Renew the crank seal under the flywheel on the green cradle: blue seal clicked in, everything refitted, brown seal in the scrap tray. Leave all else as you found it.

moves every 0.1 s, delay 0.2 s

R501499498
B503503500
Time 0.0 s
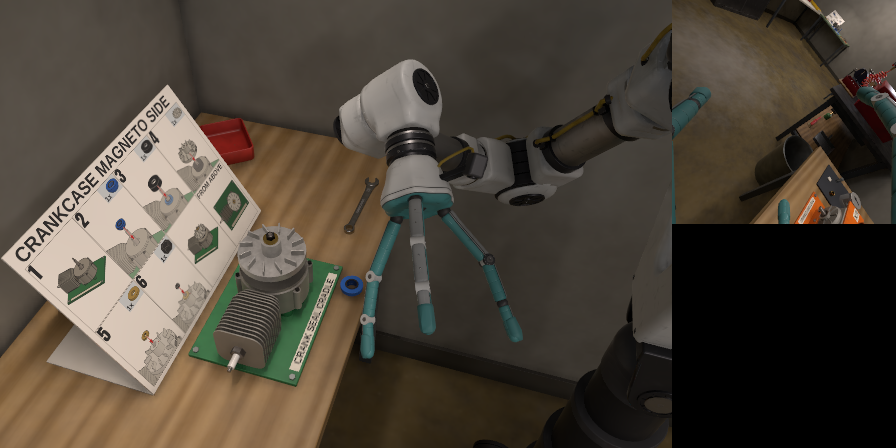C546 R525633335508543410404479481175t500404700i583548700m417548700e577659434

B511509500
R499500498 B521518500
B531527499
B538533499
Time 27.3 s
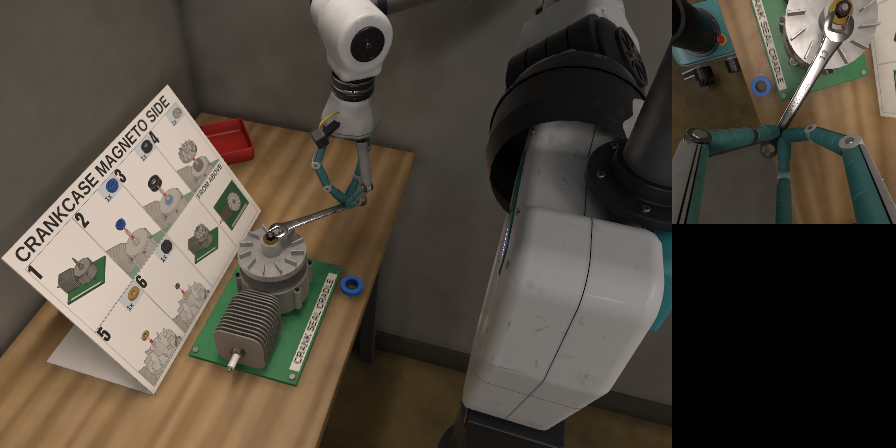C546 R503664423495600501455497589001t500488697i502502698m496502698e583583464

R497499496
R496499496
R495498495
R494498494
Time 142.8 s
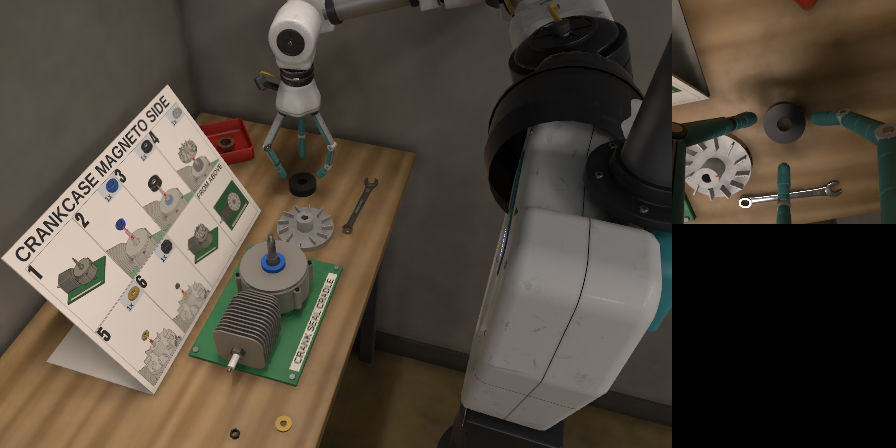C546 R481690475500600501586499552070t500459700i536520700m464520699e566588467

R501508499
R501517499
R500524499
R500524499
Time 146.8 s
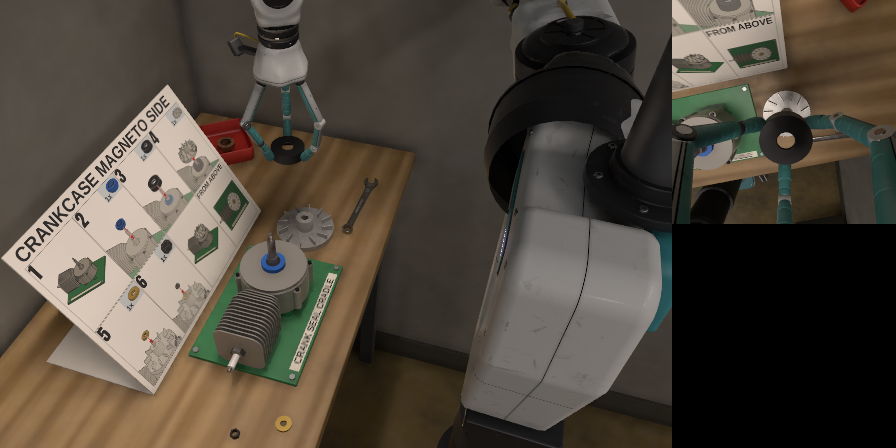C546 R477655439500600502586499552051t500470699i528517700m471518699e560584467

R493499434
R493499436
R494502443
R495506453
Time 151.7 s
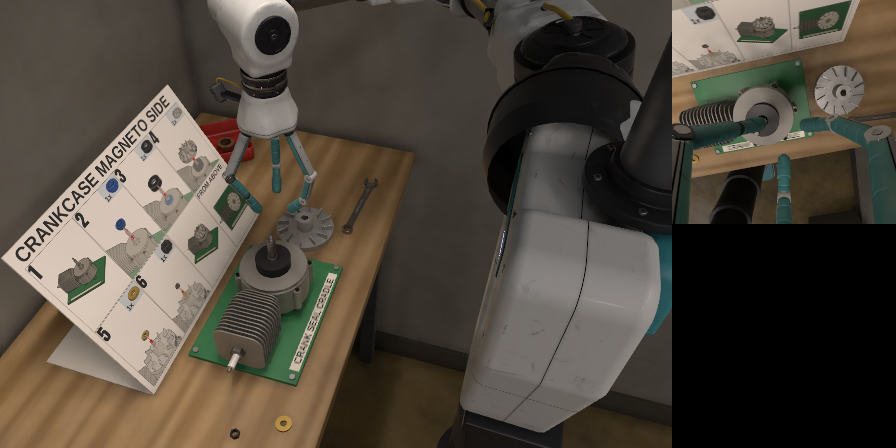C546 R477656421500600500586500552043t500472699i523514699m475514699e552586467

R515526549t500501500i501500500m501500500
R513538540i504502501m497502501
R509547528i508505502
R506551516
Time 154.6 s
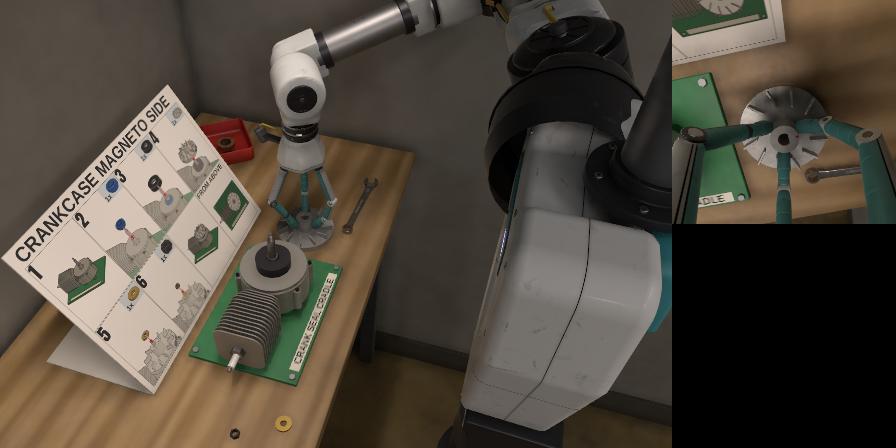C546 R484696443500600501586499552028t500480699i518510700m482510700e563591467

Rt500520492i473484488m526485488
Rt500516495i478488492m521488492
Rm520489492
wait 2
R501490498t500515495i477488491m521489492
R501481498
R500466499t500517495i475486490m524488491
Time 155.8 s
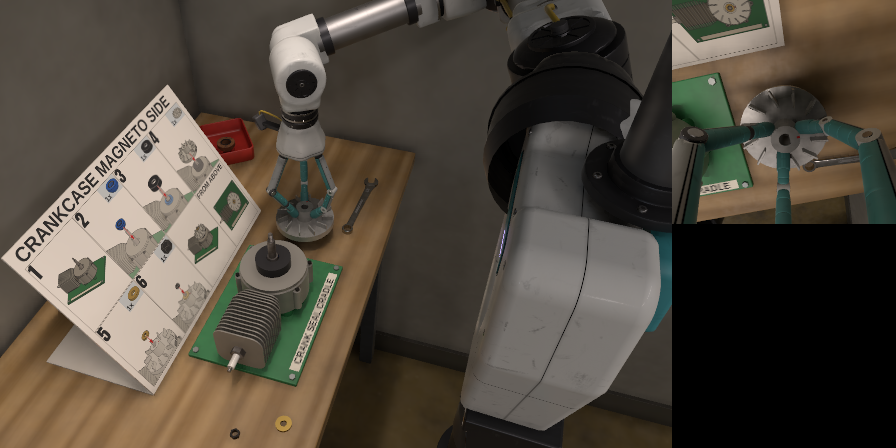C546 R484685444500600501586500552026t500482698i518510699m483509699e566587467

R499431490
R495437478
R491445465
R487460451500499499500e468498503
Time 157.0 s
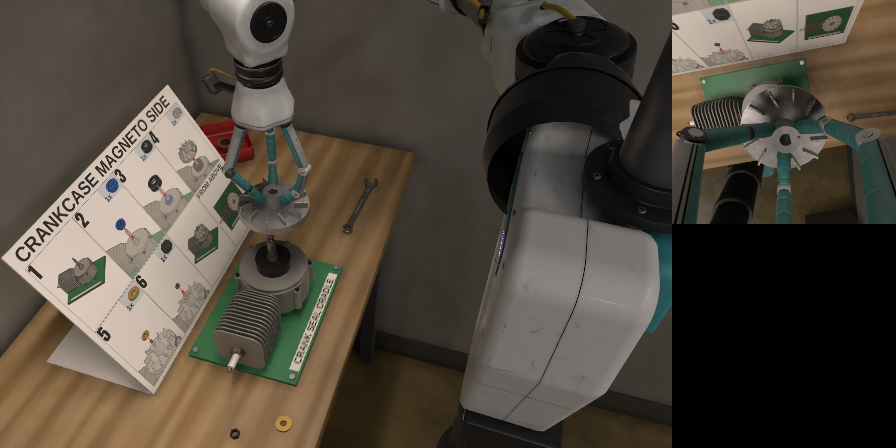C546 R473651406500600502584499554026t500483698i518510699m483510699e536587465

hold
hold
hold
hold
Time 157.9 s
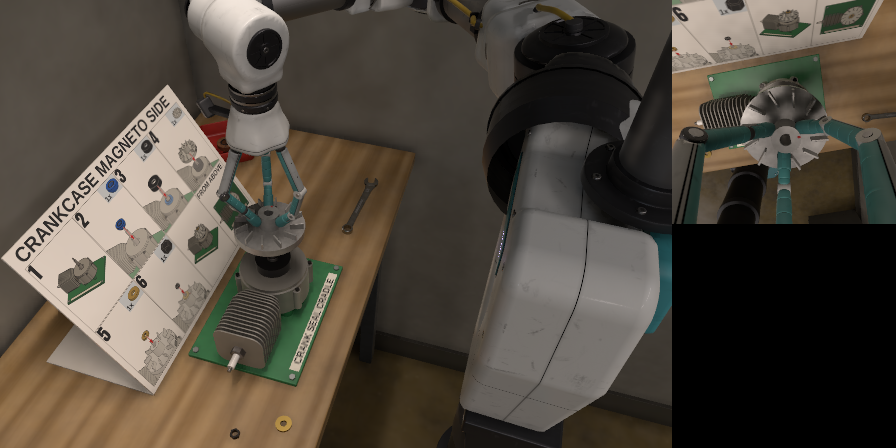C546 R473655404500600501584499554026t500483698i518510699m484510699e535589465

R501505498
R501504498
R501504499
R501504499
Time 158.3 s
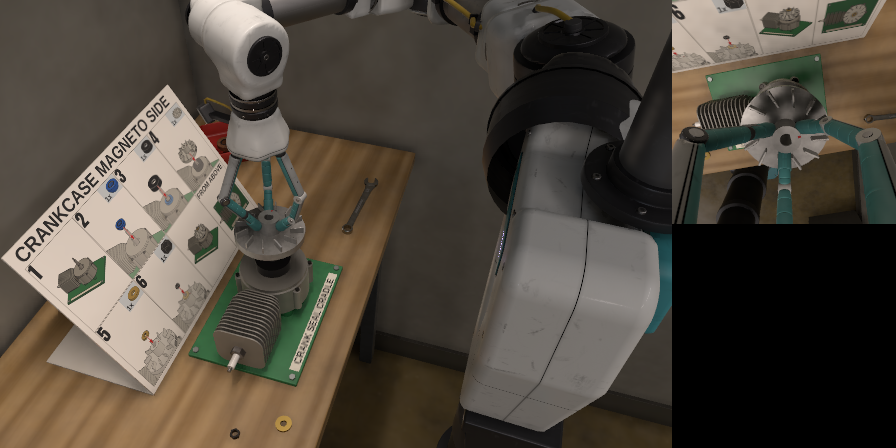C546 R473658403500600501584499554026t500483698i518511699m484510699e535590464

R501505499
R500505498t500518494i468485486
R500504498e505498502
R500504498
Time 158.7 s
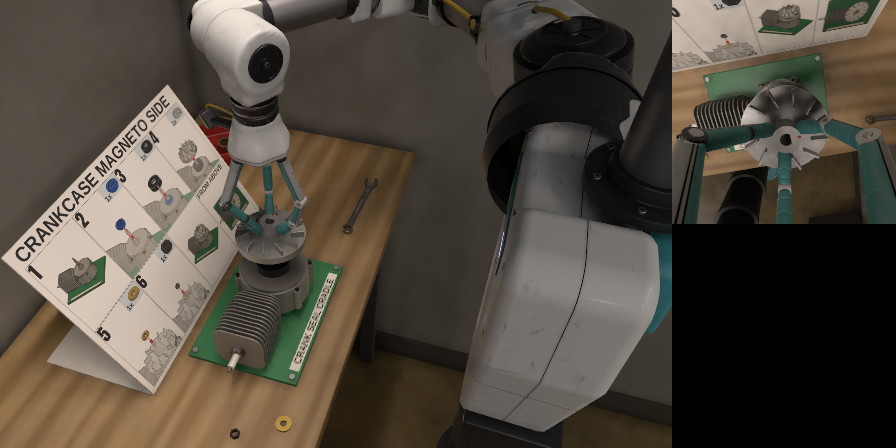C546 R473660404500600501584499554026t500483698i518511699m484510699e535591464

R501504498
R501505498
R501504498
R501504499
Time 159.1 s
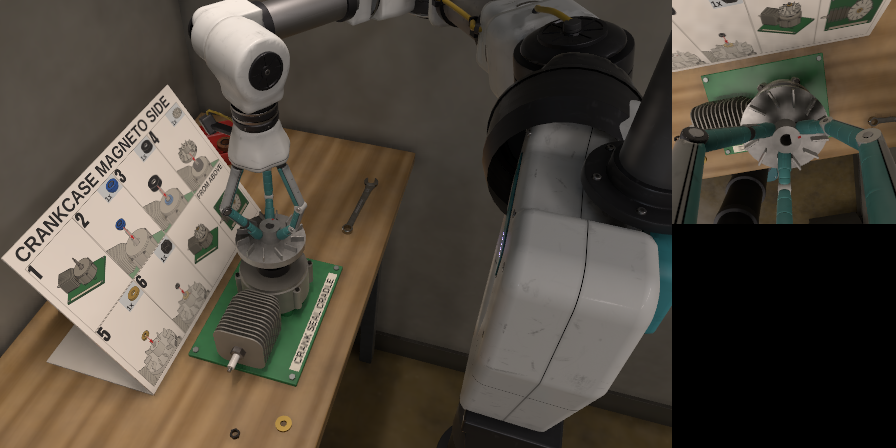C546 R473663403500600501584499554026t500483698i518511699m483510699e535591464

R501504499m532487486
R501505499
R501505499
R501505499
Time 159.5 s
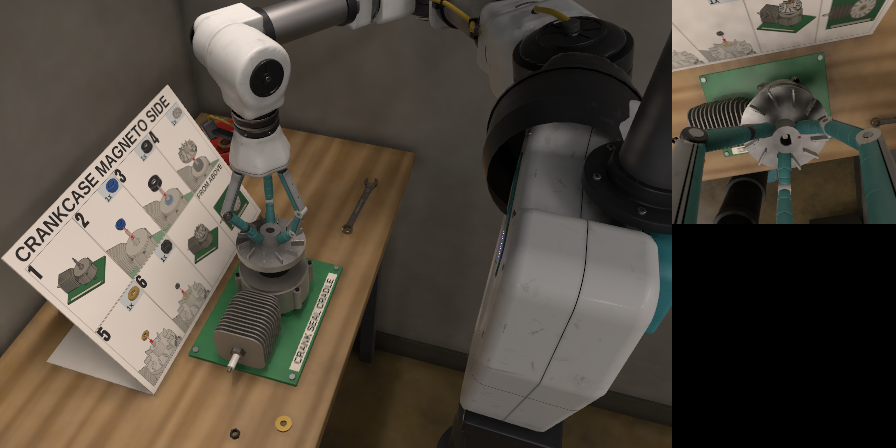C546 R473664403500600501584499554026t500483698i518511699m484510699e535592464

R501505499
R501505499
R501506499
R501506499
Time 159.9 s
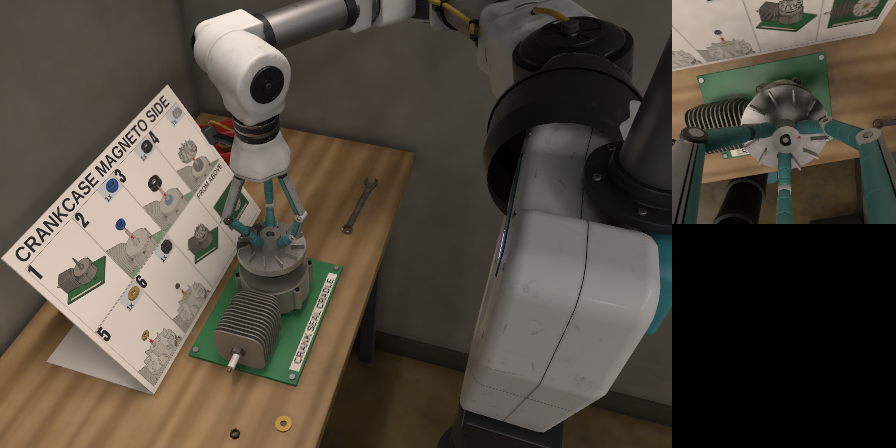C546 R473667403500600501584499554026t500483698i518511699m484510699e535593464

R501505499
R501503499
Rt501517494i467485485
R501499499
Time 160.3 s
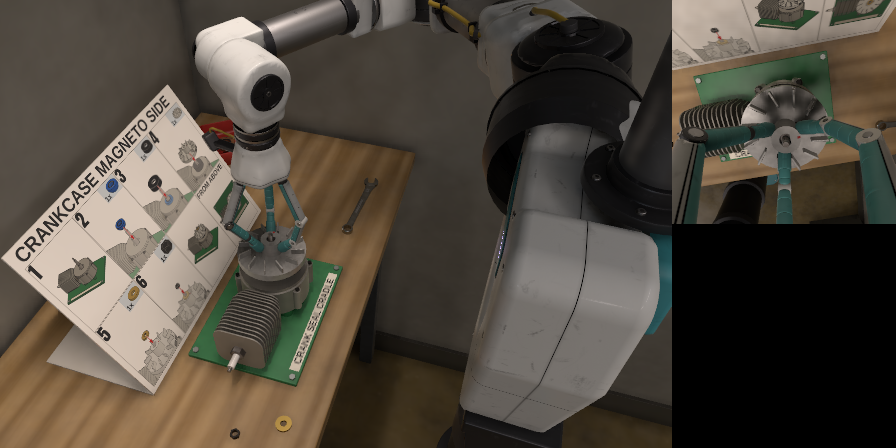C546 R473669403500600501584499554026t500483698i518511699m484510699e535593464

hold
hold
R501500498t500509497i483492494m516493494
Rt500501500i500500501m500499500
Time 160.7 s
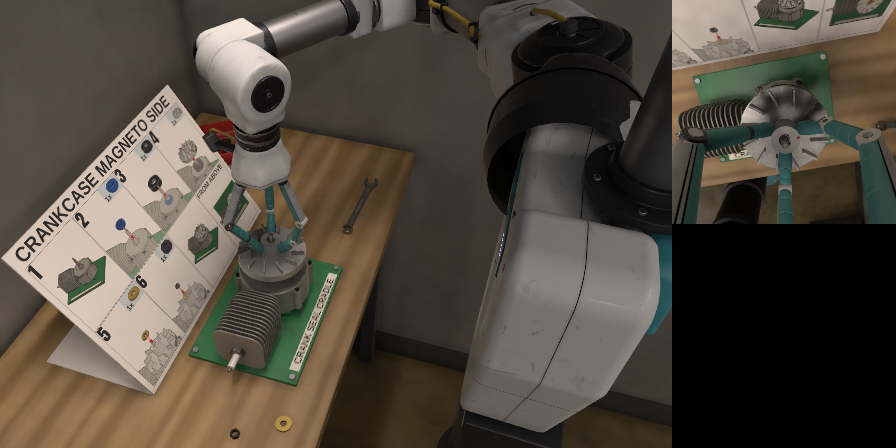C546 R473669403500600501584499554026t500482698i517511699m484511699e536593464

Rt500499500i501500500m499500500
Rt500499500i501501500m499500500
Rt500498500i501501500m499501500
Rt500498500i502501500m498501500
Ri502501500
hold
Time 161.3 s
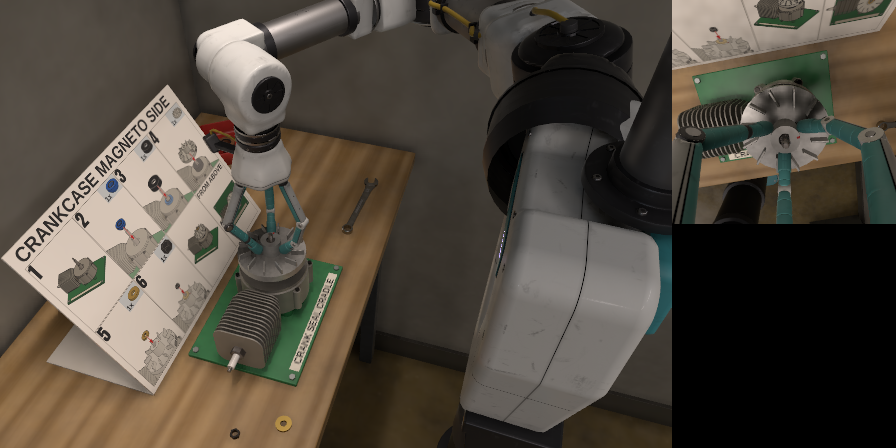C546 R473670403500600501584499554033t500478698i521512700m481512699e536594464

R500492499t500498500m498501500
R500479499
R501467494t500498501i499499500m500499500
R502460485
R504465471t500500501m501499500
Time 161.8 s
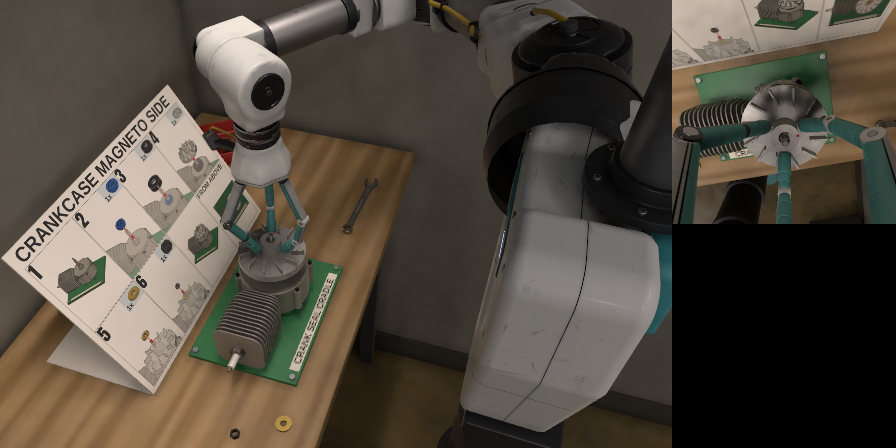C546 R473666403500600501584499554037t500476699i522513700m479513699e535592464

R505477454
R507490442e455502485
R507496435500501500500
R508499434
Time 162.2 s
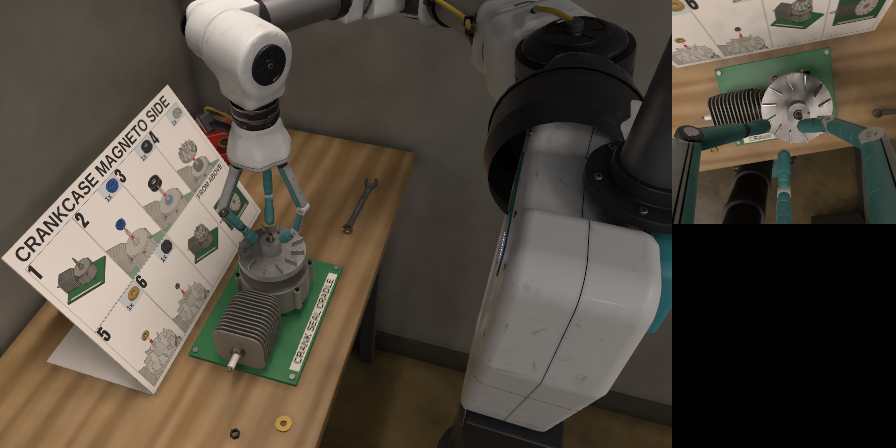C546 R474655390500600501584500554035t500476700i521512699m480512699e524591461

R509499434
R508502434
R508508435500501500500
R508518440
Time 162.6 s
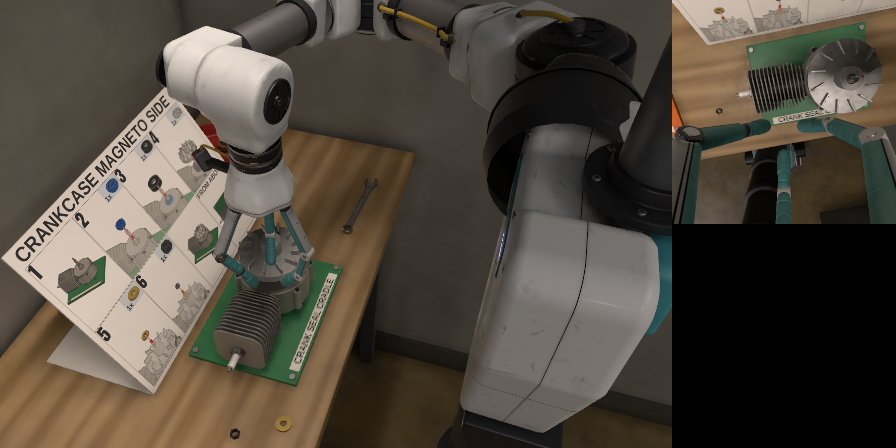C546 R477656368500600501585500553035t500476700i521512699m480512699e503594450

R507531447
R506543459499501500500
R505553472
R503558484e505530492
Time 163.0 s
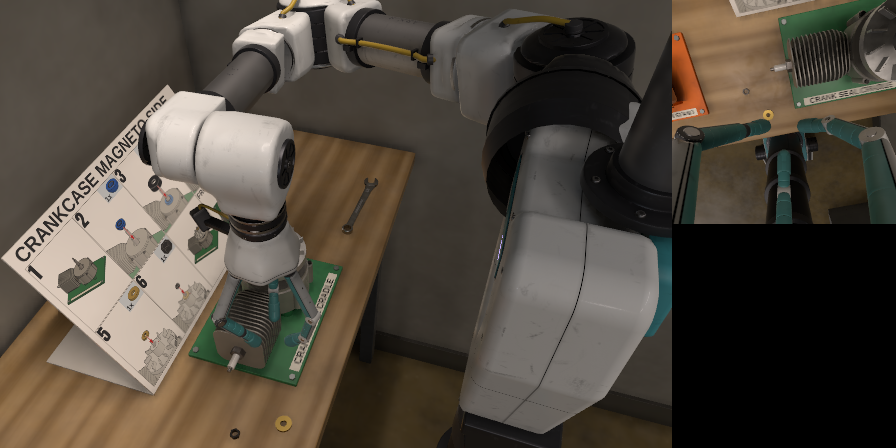C546 R479663351500600502585499552035t500476700i521512699m480512699e488602435

R502558492
R501552497
R501544499
R501531499
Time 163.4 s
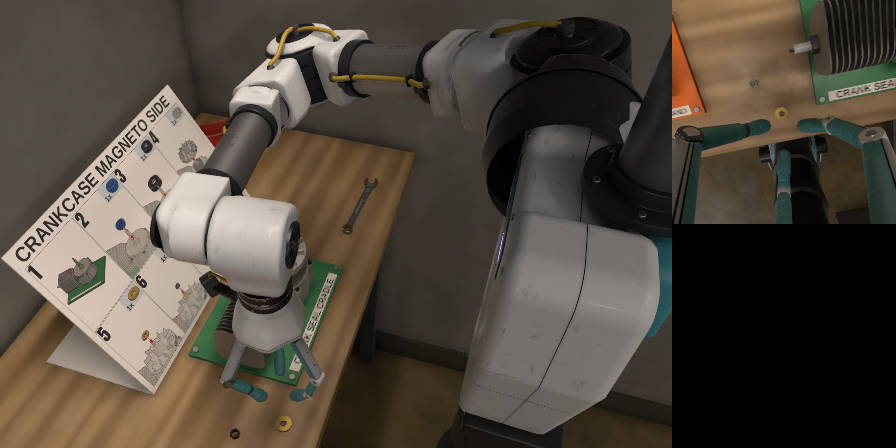C546 R479685345500600501586499551035t500476700i521512699m480512699e490612432

R501517499
hold
hold
hold
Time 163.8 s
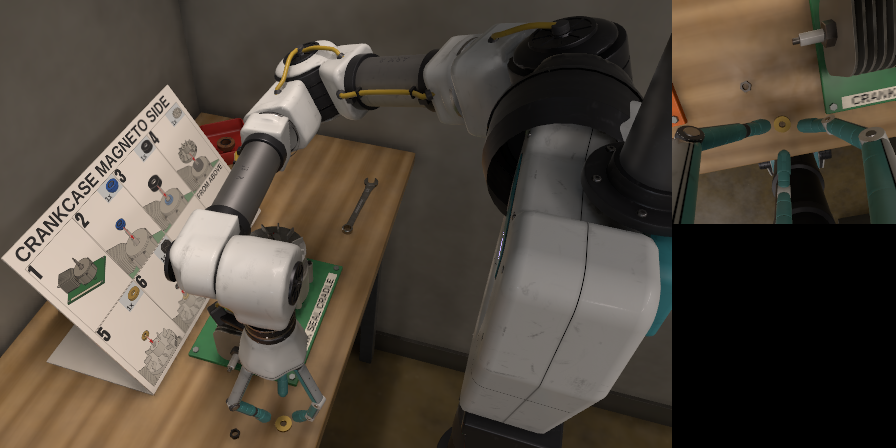C546 R480693345500600501586499552035t500476700i521512699m480512699e492616432

hold
R500510497
R500520496
R500524497
R501519498
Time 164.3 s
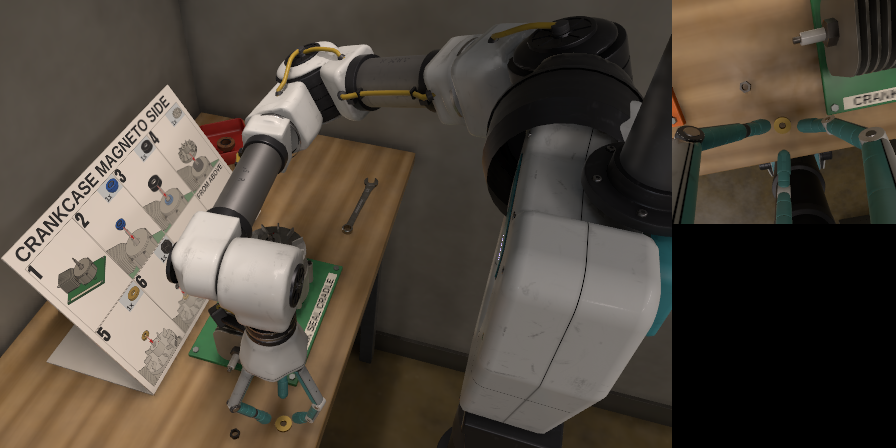C546 R479696345500600501586500551035t500476700i521512699m480512699e492617432

R501512499
hold
hold
Rt500503500i498499500m502499500
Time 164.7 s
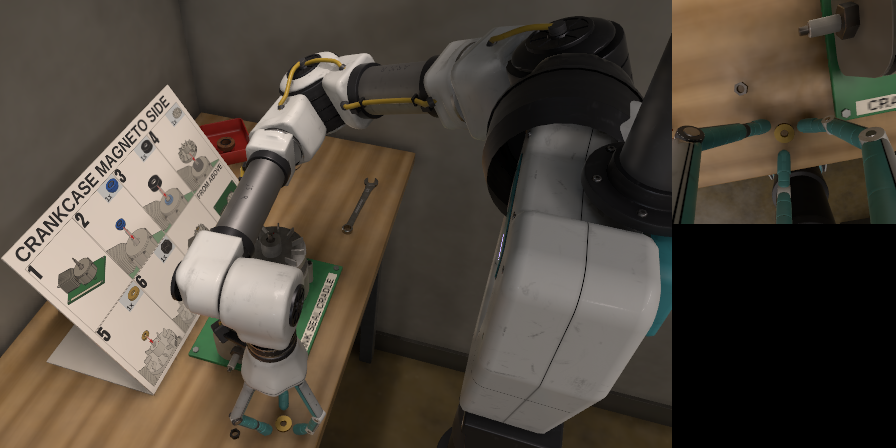C546 R479701345500600501586499552035t500476700i521512699m480512699e493620431

Rt500505500i496498500m504498500
Rt500505500i496498500m504498500
Rt500505500i496498500m504498500
Rt500505500i496497500m504498500
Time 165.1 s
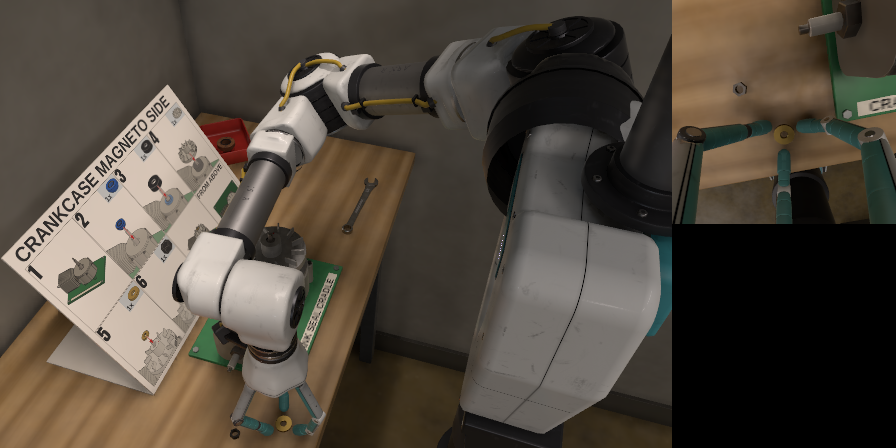C546 R479702345500600501586500552029t500480700i518511699m482510699e493620431

Rt500505500i496497500m504498500
Rt500505500i496497500m504498500
Rt500501500i499500500m504497500
Rt500503499i497498499m502498499
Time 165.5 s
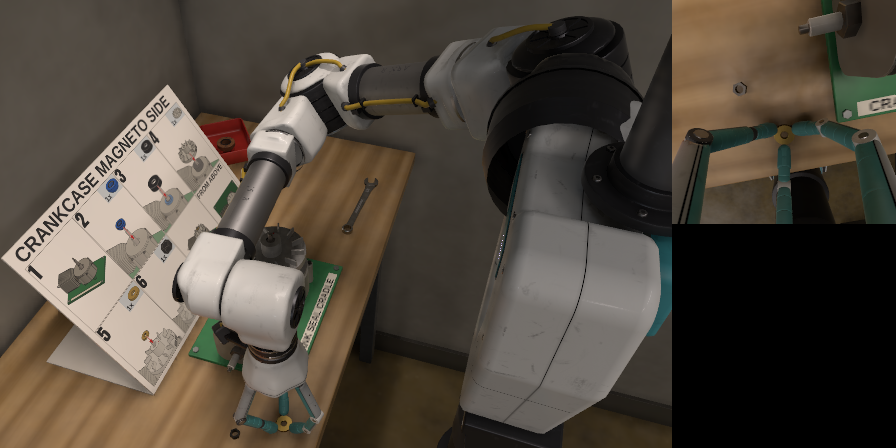C546 R479702345500600501586500552018t500486700i514508700m487508699e493620431

Rt500507497i491495496m508495497
Rt500508497i490494496
Rt500507498i491495497m508495497
Rt500506498i491495497m508495497
Rt500507498i490494497m510494497
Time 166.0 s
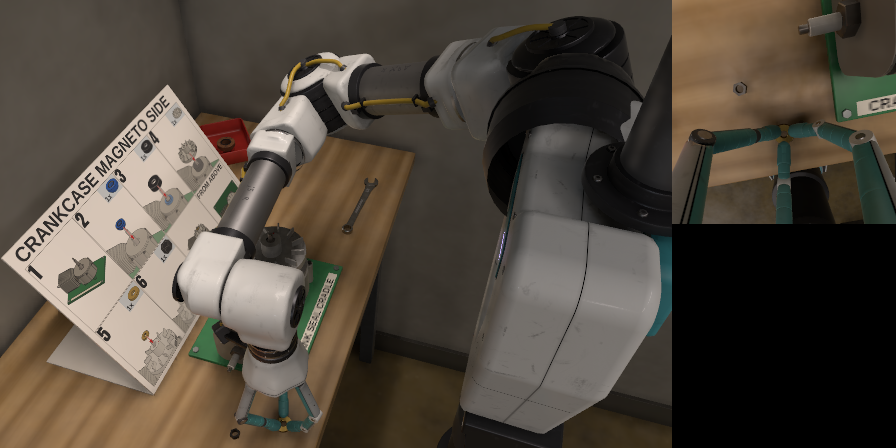C546 R479701345500600501586500552011t500489698i511506699m490506699e493620431

Rt500509497i488493496m511494496
Rt500510497i487493495m512493495
Ri486492494m513492494
R500496498
R500489498t500510496
R500477498
R500466499t500507498i490495497m508495497
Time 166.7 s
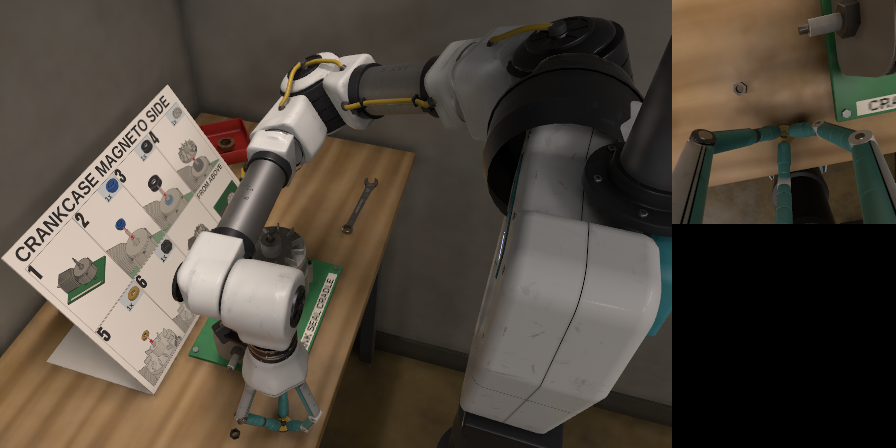C546 R479700345500600501586500552011t500489699i511506699m490506698e493619431

R501455499
R501446499
R500439500
R500436501i490495496m509494497
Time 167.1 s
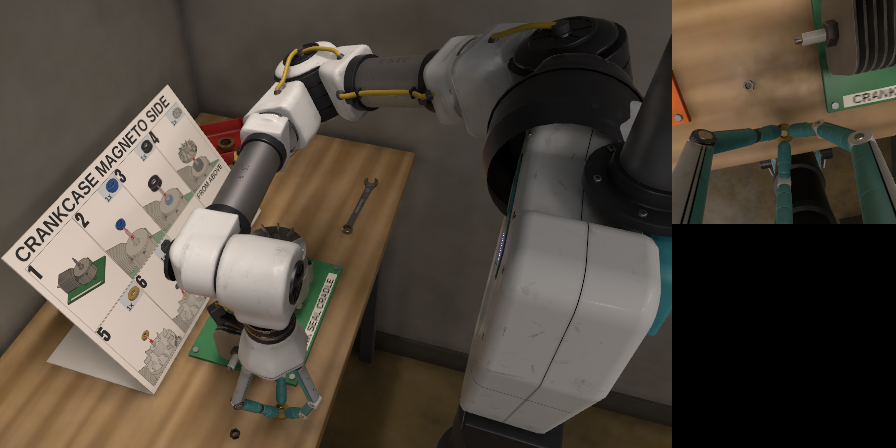C546 R479686345500600501586500551011t500490699i511506699m490506699e490613432

R500437509t500508497i488494495m511493496e495464511
R499441520t500510496i486493494m512492495
R497451534i486492494m513492494
R496464546
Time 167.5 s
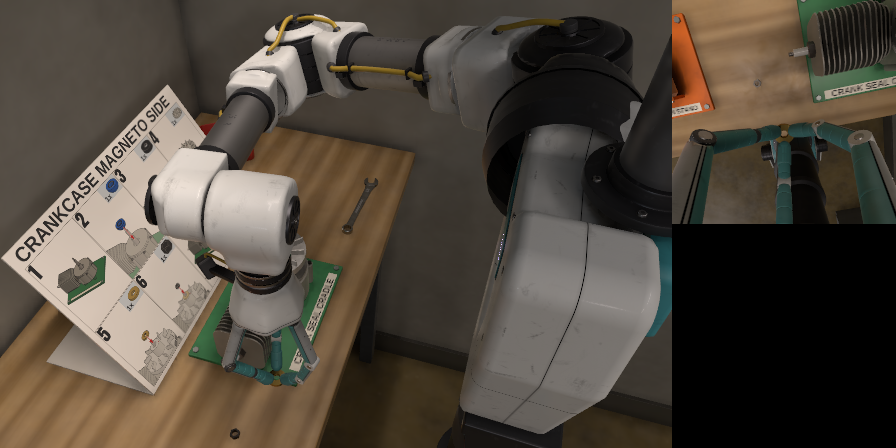C546 R479665348499600501586500552011t500490698i511506699m490506699e488602435

R495478555t500508497i488493495m511493495
R495488561
R494495563t500506498i490495496m508495497
R494498564
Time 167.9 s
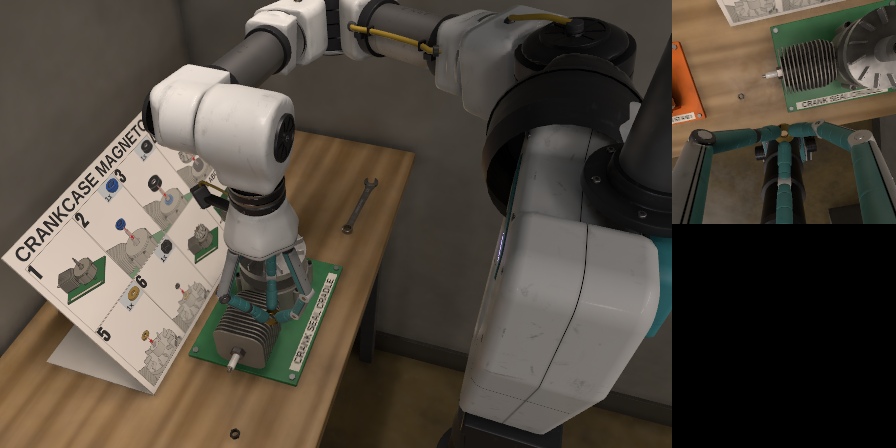C546 R477655369500600500586500552011t500490698i511506699m490507699e502594449

R494499563
R494499561
R494501556
R495504549
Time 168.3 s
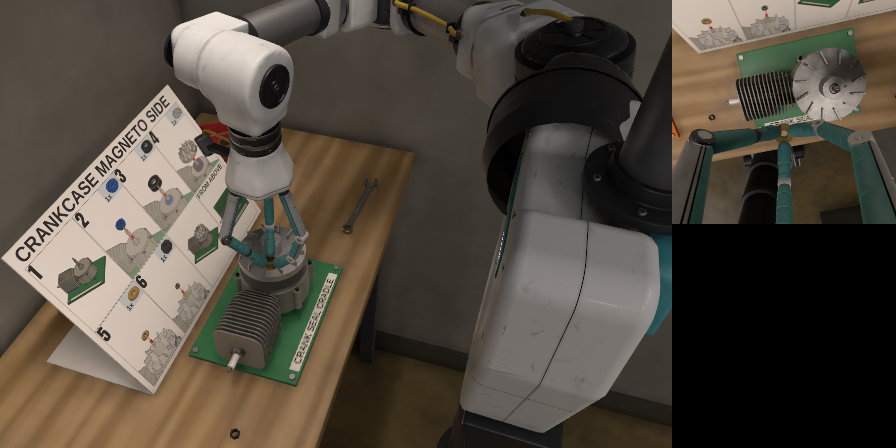C546 R474655388500600500586500552011t500490698i511506699m490507699e523591461

R496508536
R498513521
R499512509
R500508502
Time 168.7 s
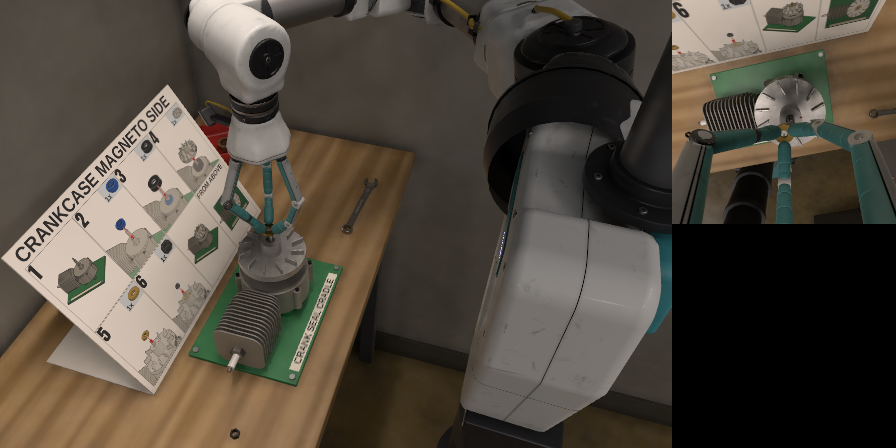C546 R473658403500600500586500551011t500490698i511506699m490507699e535591464

hold
hold
hold
hold
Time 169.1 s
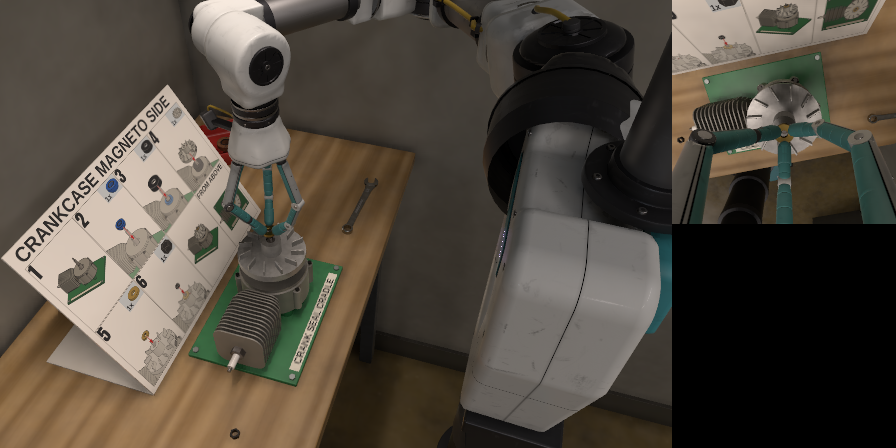C546 R473660404500600501586500552011t500490698i511506699m490507699e536591464

R501501499
R502502499
R502504499
R501504499
R501505499
R501505499
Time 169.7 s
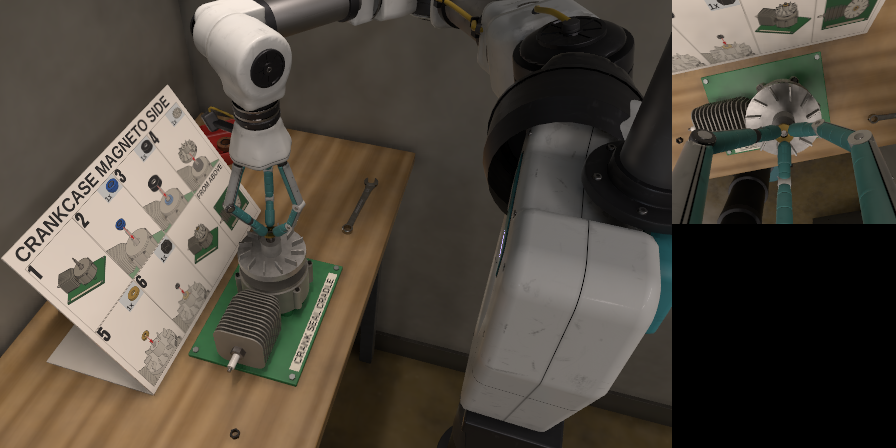C546 R473661404500600501586500552011t500490698i511506699m490507699e536592465

R501505499
R501504499e504497501
R500504499
R500504499
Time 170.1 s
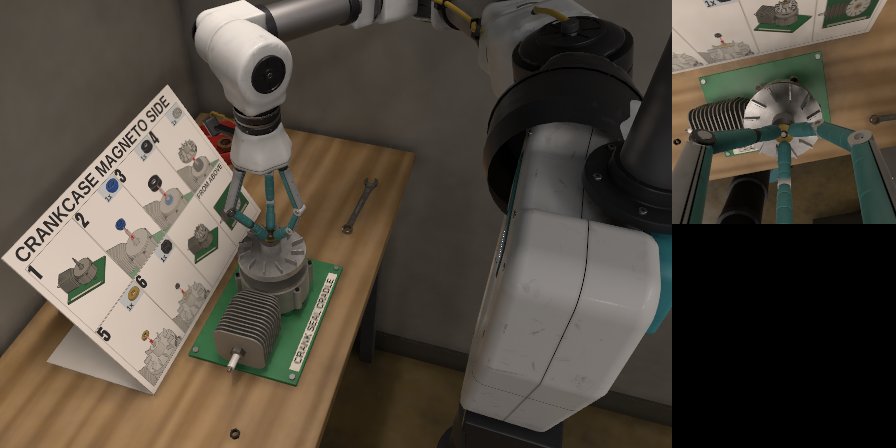C546 R473664404500600501586500552011t500489698i511506699m490506699e536592464

hold
R501501498
Rt500508498i489494496m510494496
Rt500509497i487494495m512493495
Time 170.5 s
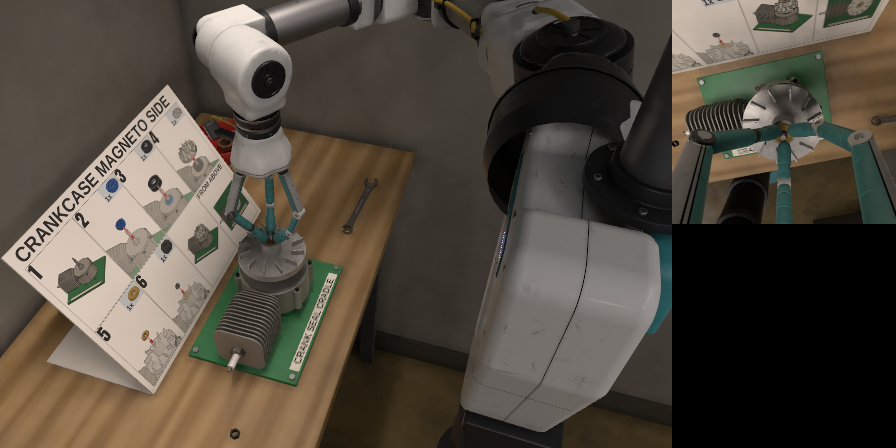C546 R473665404500600501586500551011t500489698i511505699m490506699e536592465

R501499499t500511496i486493494m513492494
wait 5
R501499498t500509497i488494495m511493495
Rt500506498i491496497m508495497
Rt500503499i494498498m504497498
Rt500495501i501502500m497501500
R501499498t500490501i506505501m493504501
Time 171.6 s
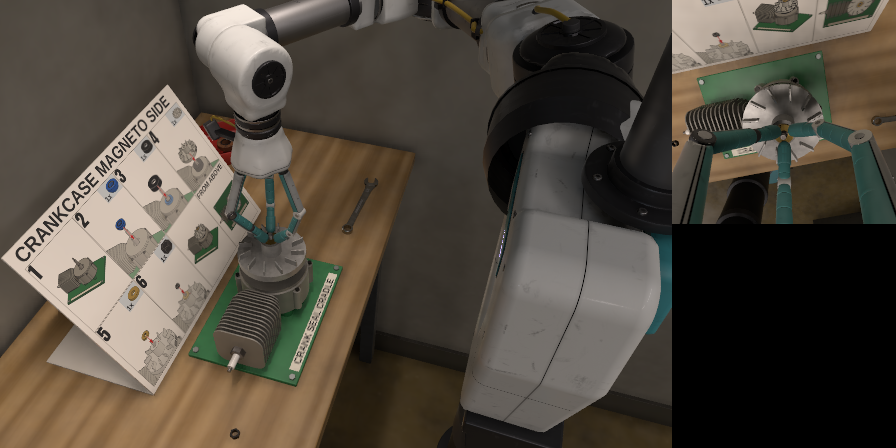C546 R473665404500600501586500551011t500489698i511505699m490506699e536592465

Rt500489501i508505501m492505501
Rt500491501
Rt500498500i502501500m498501500
hold
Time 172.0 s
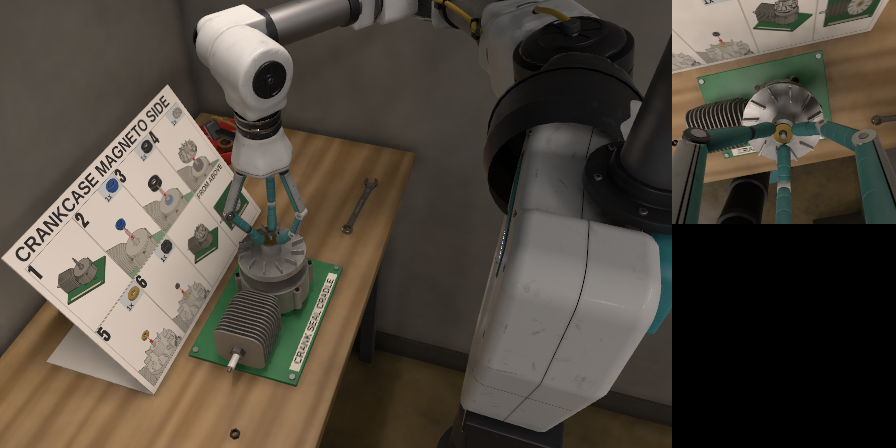C546 R473665404500600501586500552028t500479700i517510700m483510699e536592465

R501497499
R501486498t500501500
R500475495t500502500i499499500m501499500
R497472481t500504499i494497499m505497499
R494477463t500501500i499499500m501499500
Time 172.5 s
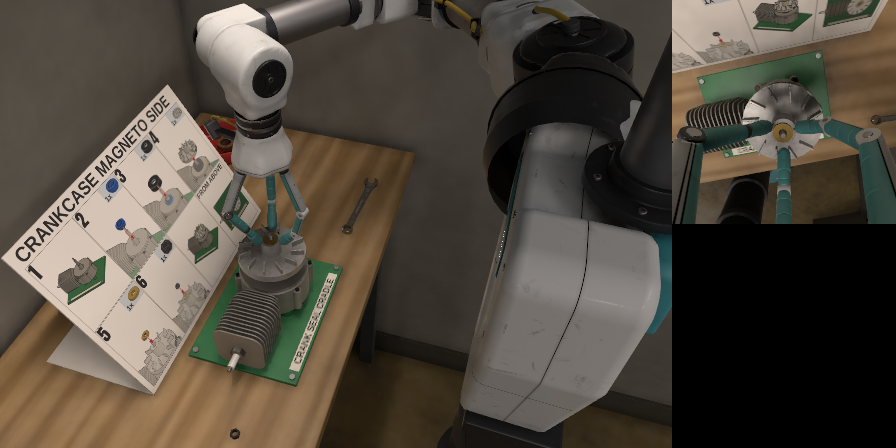C546 R473663404500600501586500551030t500479700i518510700m482511699e536591465

R491486448
R490493440
R489497436i501501500
R490499435500499500500e442506470
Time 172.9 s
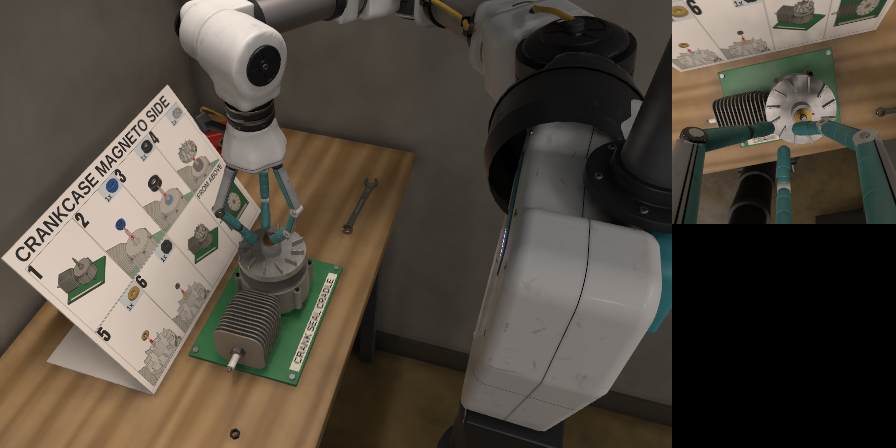C546 R471656392500600501586500552025t500480699i516509699m484509699e520591460

R490499435
R490500435
R490504436499500500500
R490511438
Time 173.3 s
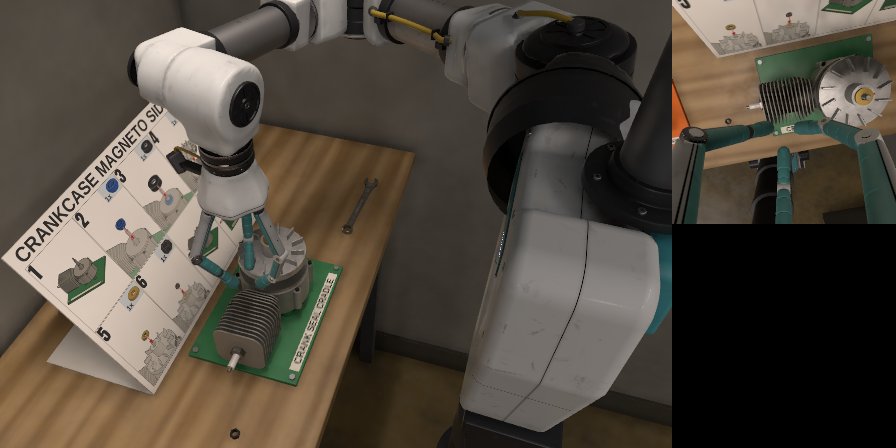C546 R467655370500600501585499552026t500480699i517510699m483509699e499594447

R492524444
R493536452
R495548465
R497555477
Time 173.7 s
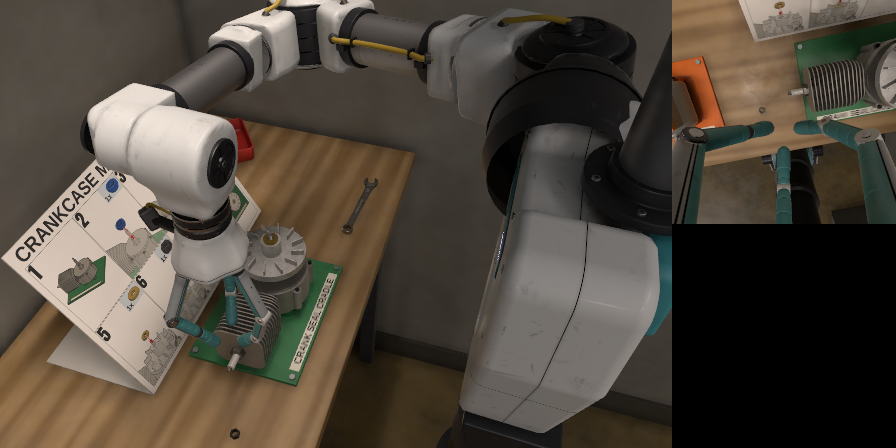C546 R464661349501600501585499552026t500480699i517510699m483509699e484599432

R499558488
R500555495
R501547498
R501538499
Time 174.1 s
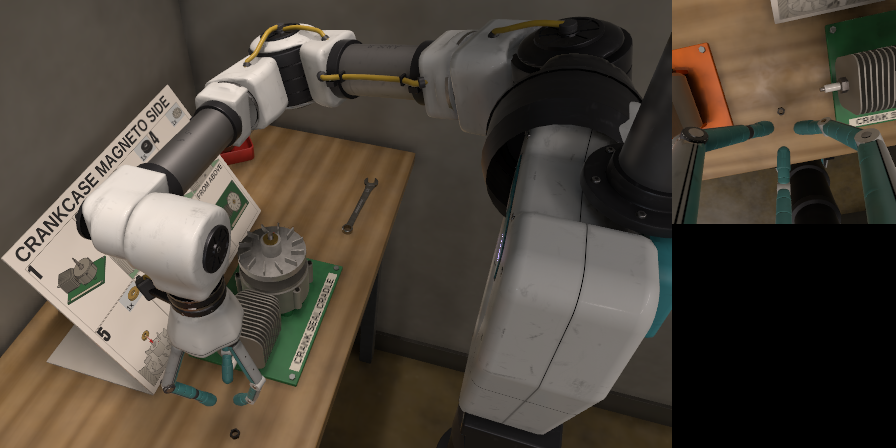C546 R462680342501600501585499552026t500480699i517510699m483509699e484610427

R501524499
hold
hold
hold
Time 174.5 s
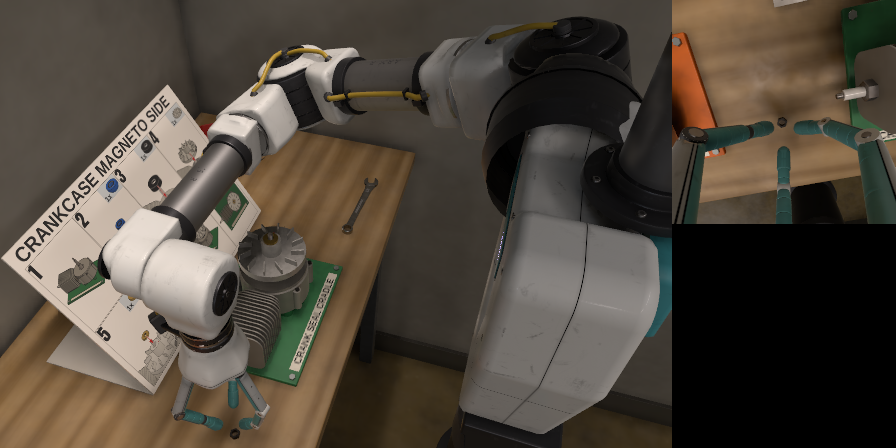C546 R462692341500600500585499552026t500480699i517510699m483509699e486615426

hold
R501505498500493500500
R500512497500487500500
R500517497500485500500
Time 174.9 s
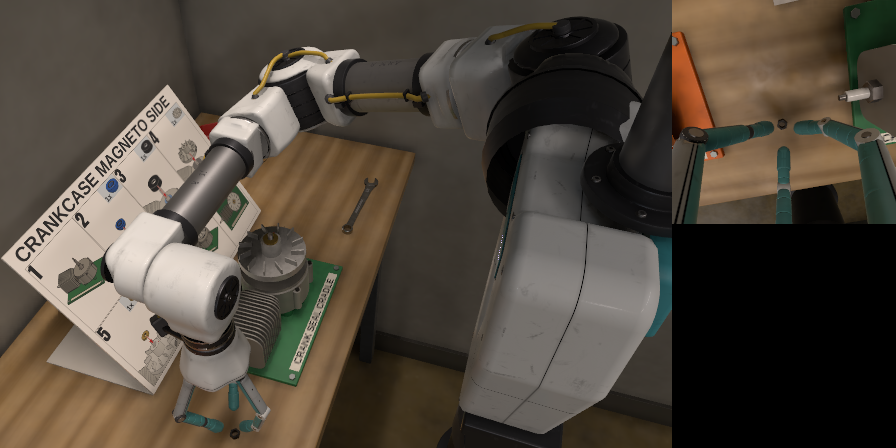C546 R462694341500600500583500556026t500480699i517510699m483509699e486615426

R500519497500488500500
R500517498
R501514498
R500508498
